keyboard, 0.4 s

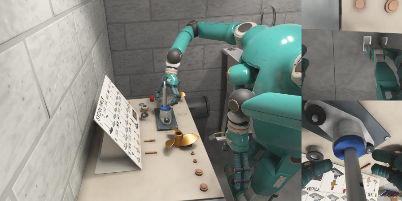R 41 561 1000, -23 89 -39, 75 -9 -65, 53, tips 0 -35 132, 12 35 135, -12 35 135. L 231 546 547, 0 100 0, -5 0 100, 126, tips 0 75 145, 12 -74 147, -12 -74 147. Base. Camera 1453, -3 47 88, 100 5 0

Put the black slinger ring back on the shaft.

R> d16 r22 w18 x1 thumb 0 0 1
